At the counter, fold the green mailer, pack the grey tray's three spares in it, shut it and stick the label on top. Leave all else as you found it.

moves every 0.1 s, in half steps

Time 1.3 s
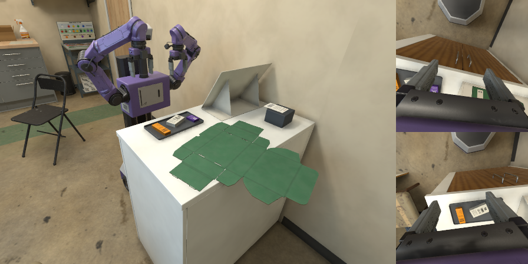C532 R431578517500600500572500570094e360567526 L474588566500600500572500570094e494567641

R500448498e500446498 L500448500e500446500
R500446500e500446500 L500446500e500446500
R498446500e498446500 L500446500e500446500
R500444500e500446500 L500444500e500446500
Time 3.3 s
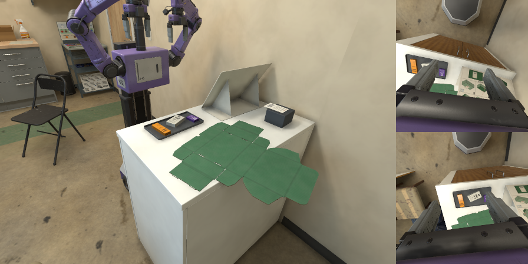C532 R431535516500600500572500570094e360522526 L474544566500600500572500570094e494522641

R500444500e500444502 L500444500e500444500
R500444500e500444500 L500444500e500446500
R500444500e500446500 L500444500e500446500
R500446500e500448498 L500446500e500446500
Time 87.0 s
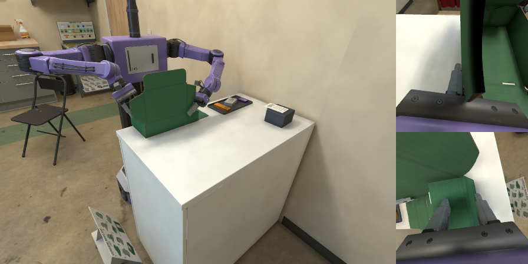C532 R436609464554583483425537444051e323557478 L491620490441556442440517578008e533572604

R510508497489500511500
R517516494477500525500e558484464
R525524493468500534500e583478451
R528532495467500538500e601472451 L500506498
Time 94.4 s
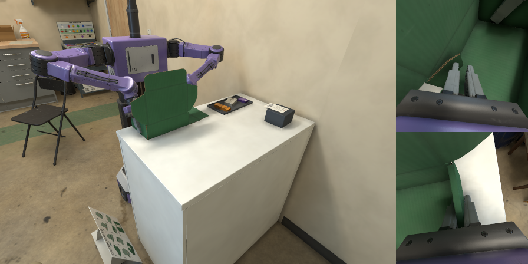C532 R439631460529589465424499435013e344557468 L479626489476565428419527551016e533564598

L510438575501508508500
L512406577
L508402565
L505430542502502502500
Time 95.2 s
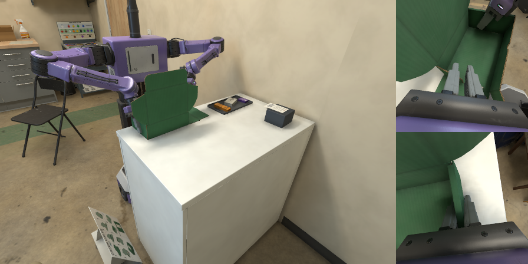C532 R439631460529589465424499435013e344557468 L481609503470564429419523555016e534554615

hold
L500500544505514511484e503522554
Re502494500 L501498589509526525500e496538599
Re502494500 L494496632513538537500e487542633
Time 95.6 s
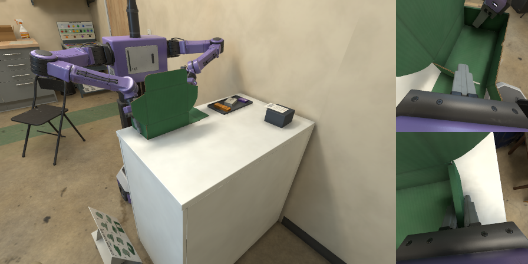C532 R439631460529589466424500435013e344556468 L480609509464565433422518559000e534556621

L475496652513546541500
L443500652515548538500
L406508635516544532500
L391528609515536522500
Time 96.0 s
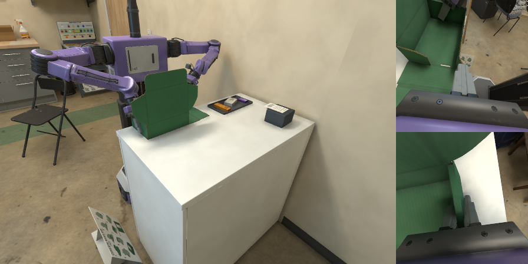C532 R439631460529589465424499435013e344556468 L473609533436558450437498577000e530562640

L395556580514528514500
L427580547511518511500
L469586510
L513572478
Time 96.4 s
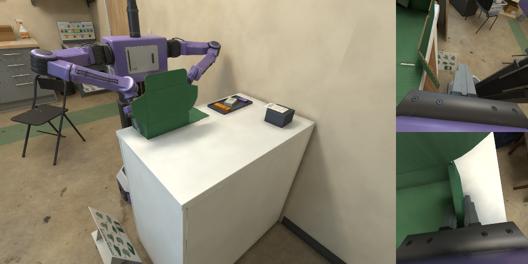C532 R439631460529589465424500435013e344556468 L459620542426556462447488584000e531564637

L547544456500502500500
L568520445
L575506440
L576500434496492497500
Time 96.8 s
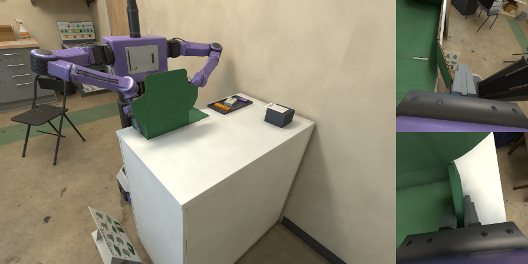C532 R439631460529589465424499435013e344556468 L468626535426556463448488585000e533566630

L569500423491480491500
L553500413486472488500
L528500406486472488500
L500498405489478489500
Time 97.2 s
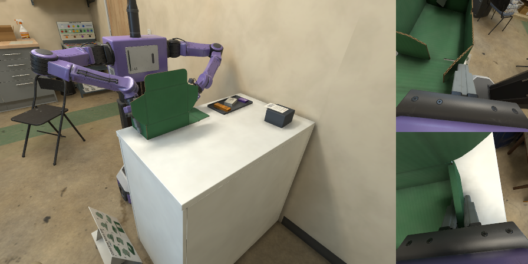C532 R439631460528589465423499436013e345556468 L478626522434557451438496578000e534566625

L471498411
L448498424
L429500447
L422500470
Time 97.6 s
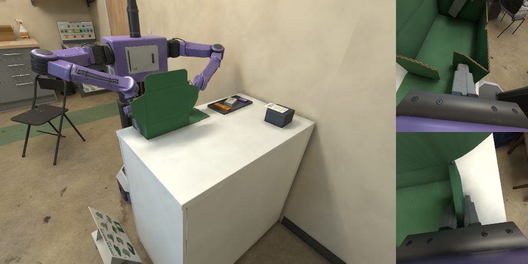C532 R439631460528589465423499436013e345556468 L472626508438558446434499575000e534565611

L424500491
L440500504
L463500507
L481500506
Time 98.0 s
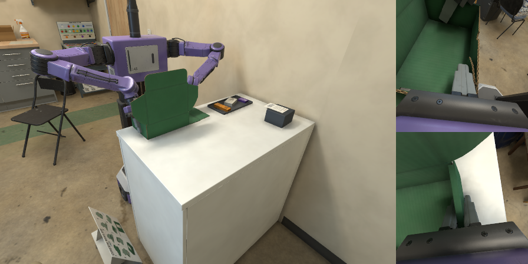C532 R439631460529589465424499435013e344556468 L461626507439558446434500575000e534561604

L491500505
L493500505
L494500503
L502500500
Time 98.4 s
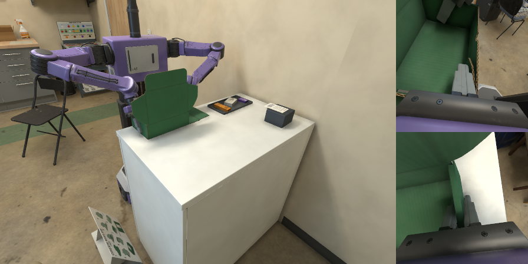C532 R439631460529589465424499434013e344556468 L460626508439557446434500575000e534561603

L520500496
L541490493
L564470494
L574440499
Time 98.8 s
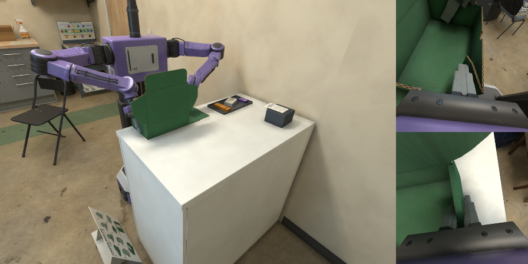C532 R439631460529589465424499435013e344556468 L465624507439558446434500575000e534562607

L575410507
L581402522507492507500
L601420546523474521500
L623448567540456533500
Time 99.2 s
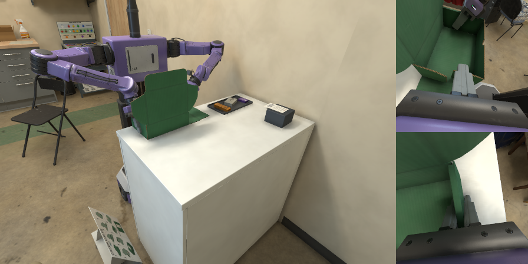C532 R439631460529589465424499435013e344556468 L476612509439558446432497573000e534559619

L637464581550446542500
L642472585554442546500
L642474585556440547500
R500502498501502496500 L631484578556440547500
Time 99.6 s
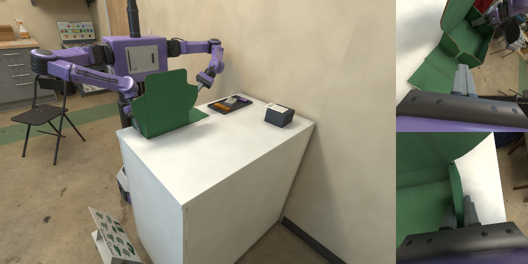C532 R439631460529589465424499435013e344556468 L501604524443558443418460541000e530559639

R498502496508502487500 L609498567556438547500
R497502494515502478500 L578520547556440547500
R495502495521500471500 L543542525556440547500
R495502495522500469500 L517558508554442546500
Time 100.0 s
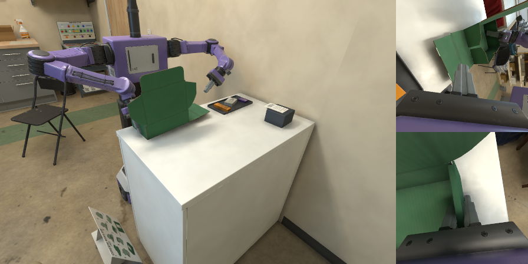C532 R439631460534589470424508436013e339558470 L515605533445560442425434502000e527561647

R495502495523500471500 L502566498554442544500
R497500492519500473500 L498560496545452537500
L498540498529468523500
hold
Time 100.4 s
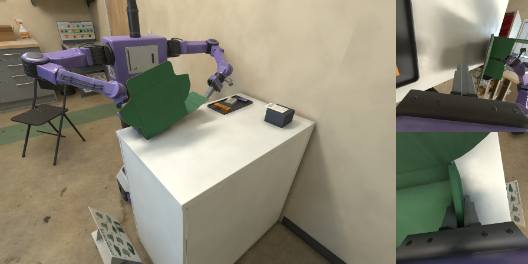C532 R438632459548586483426529439013e331560473 L516615533448563443450423460000e528561645

hold
hold
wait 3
R500500498 L498498498
hold
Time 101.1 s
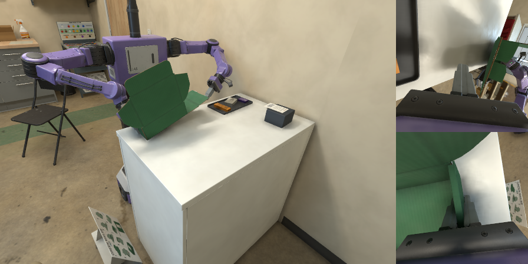C532 R438632459549586483427530439013e331561473 L516616534449564443452423458000e527561645

hold
hold
L484514482500502502540
L469530464498502502540
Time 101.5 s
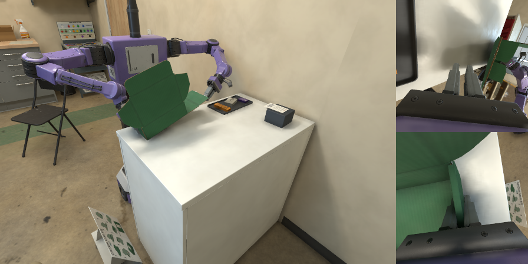C532 R438631459549586483427530439013e331561473 L515617532448564443452423458030e528561644

L455542449499504504538
R500500500496500501500 L453540445
R502500502486500514500 L460516453496498499500
R504500503472500530500 L469486462493490493500
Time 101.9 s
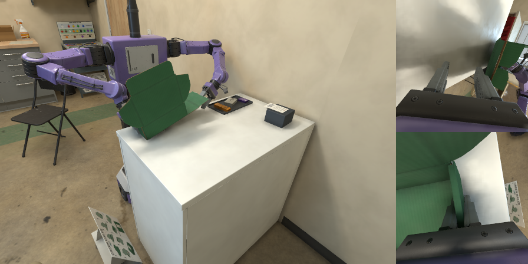C532 R438631459545587480426524438013e332560473 L508622523447563442452422459052e531561635

R507502505466500537500e568480467 L462464456494482481500
R507502505470500534500 L451452446496476470500
R504502503479500523500 L435446432499476464500e509442442
R502502500 L426446427503478461500
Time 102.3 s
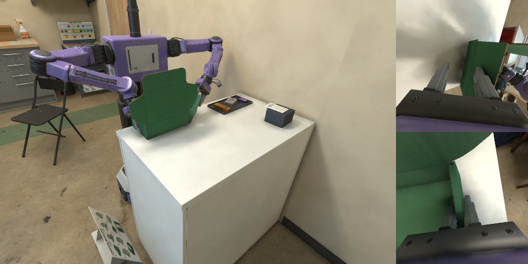C532 R439631460530589467423503436013e343557469 L502616516462568437446429455052e532555631

R500502498493498505500 L422454425507482459500
L424466425508482453500
L431480430511482446500
L442490437513484444500
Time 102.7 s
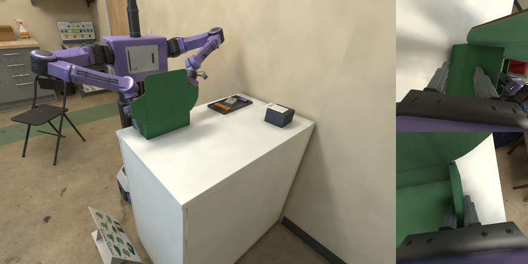C532 R439631460528589465423499436013e344557468 L488610503491579440433450444052e531540609

L460494455511488458500
hold
hold
hold
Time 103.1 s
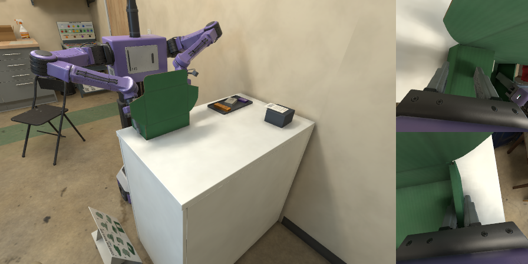C532 R439632460528590465423499436014e344557468 L484609498505582443429463440052e525531594

L502500500500500500500
hold
hold
L499506492508500487500
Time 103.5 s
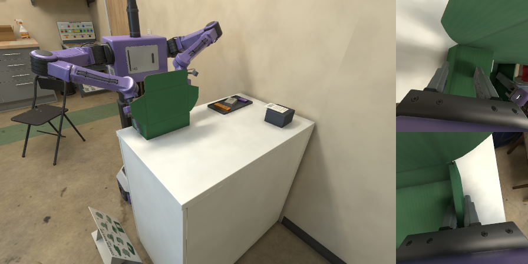C532 R439631460528589465423499436013e344557468 L484609498506582443429463440052e525531593

L498512484517500472500
L495520478525502461500
L493530475527500458500
L498544482525500463500
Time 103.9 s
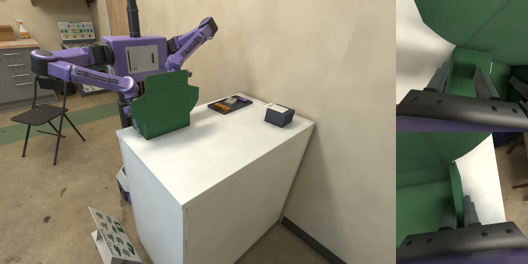C532 R439632460528590465423499437013e345557468 L483612495522586454423486437052e517526582

L503558490521500471500
L506566497514500482500
L506568499
L504566499503498496500
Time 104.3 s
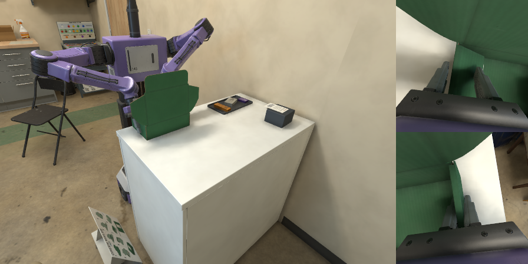C532 R439632460528590465423499436013e344557468 L484622494531587461422499437053e510527571

L502562498
L502546500
L502524500500500500500
hold
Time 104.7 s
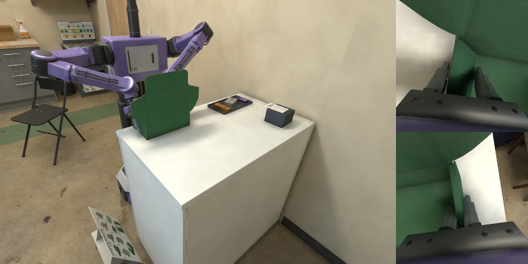C532 R439632460528590465423499436013e344557468 L484629494532587461423500436053e509532567

hold
hold
L507502505504500498460
L513504510505500493460
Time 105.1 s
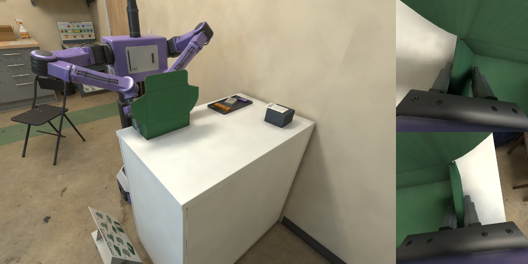C532 R439632460528590465423499436014e344557468 L485629494532587462423501436031e509532567

L518504514507500491460
L518504514509500489490
L518504512509500491490
L515506510507500491490
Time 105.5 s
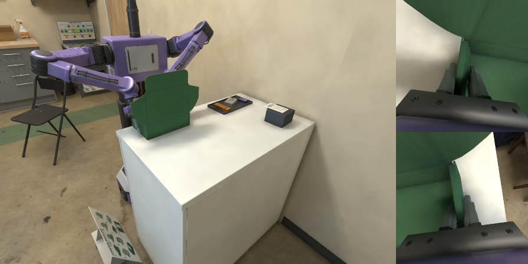C532 R439632460528590466423499436013e344557468 L486629496533586462422503437027e510531568

L511506507507498493490
L509506505505498493490
L506506503505498493490
L506506503505498493490
